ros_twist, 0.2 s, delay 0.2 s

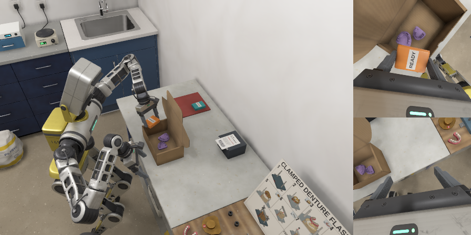R 404 -209 205, 52 13 -85, 24 -97 0, 110. L 373 153 134, 27 -20 -94, -60 -80 0, 77. Base. Camera 638 -996 1242, -8 73 -68, 100 10 -1

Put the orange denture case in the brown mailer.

right_twist: {linear: {x: 0.000, y: 0.000, z: 0.000}, angular: {x: 0.00, y: 0.00, z: 0.00}}
right_gripper: {position: 0.110}
left_twist: {linear: {x: 0.122, y: -0.200, z: 0.000}, angular: {x: 0.00, y: -0.01, z: -0.63}}
left_gripper: {position: 0.069}
cmd_vel: {linear: {x: 0.000, y: 0.000}, angular: {z: 0.00}}
